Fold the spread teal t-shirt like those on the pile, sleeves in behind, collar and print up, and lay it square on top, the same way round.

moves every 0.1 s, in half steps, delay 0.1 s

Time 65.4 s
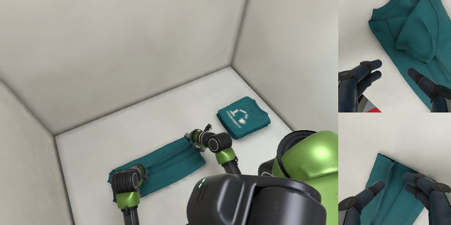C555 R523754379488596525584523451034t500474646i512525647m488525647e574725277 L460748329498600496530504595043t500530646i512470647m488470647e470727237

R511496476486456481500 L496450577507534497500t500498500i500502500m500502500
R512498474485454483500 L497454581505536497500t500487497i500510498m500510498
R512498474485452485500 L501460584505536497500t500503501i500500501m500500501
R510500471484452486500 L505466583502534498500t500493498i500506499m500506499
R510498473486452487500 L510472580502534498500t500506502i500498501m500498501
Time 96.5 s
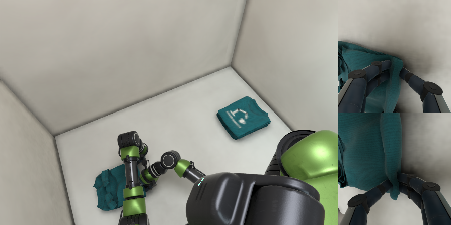C555 R461771330466593484584538540006t500488647i512512648m488512648e564727295 L447771360466593483583537540008t500512646i512487648m488486648e464720277

Ri500492499m500493499 Lt500499499i500508499m500507499
Ri500492499m500492499 Li500504498m500508499
Ri500492499 Li500503498m500509499
Ri500491499m500492499 Lm500508499
Rt500510497i500492497m500493497 Lm500509498
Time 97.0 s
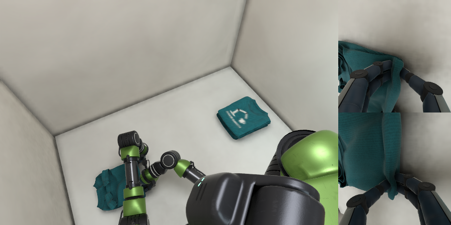C555 R461771330466593484584538540005t500485647i512507649m488507648e564727295 L447770360466593483583538540008t500514646i512488648m488490649e464720277

Rt500523489i500483491m500483491 Lt500492497i500508497m500509496
Rt500534480i500474484m500474485 Lt500479490i500518492m500518491
Rt500537476i500472482m500472483 Lt500469481i500526486m500526484
Lt500467479i500527485m500529483
Rm500473484 Lt500469480
hold
Lm500528484
R500502498 L500502498
hold
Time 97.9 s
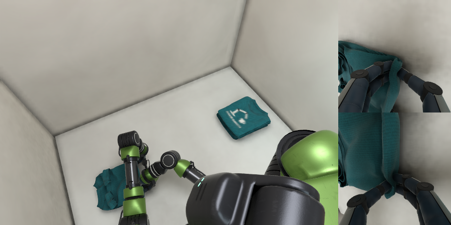C555 R461771330466593484584538540000t500488646i512504647m488505647e564727295 L447771360466593483583538540002t500510644i512491646m488491647e464720277

hold
hold
R500502500 L500502500
hold
hold
L500502498
R500500498
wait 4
R500494498502500498500 L500496498
R500488498 L500488498502500498500
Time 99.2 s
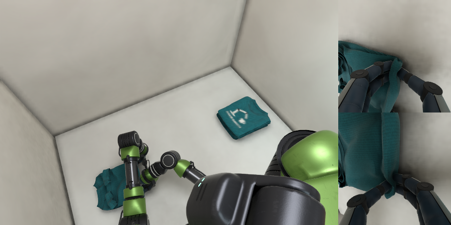C555 R461771330466593484584538540000t500488646i512504647m488505647e564727295 L447771360466593483583538540002t500510644i512491646m488491647e464720277

R498480498505500497500 L498482498503500497500
R498474498505502497500 L498476498
R499470496507502497500 L498470498503500495500
R499466496507502497500 L500466498503500495500
R501464496507502495500 L500462500504500493500
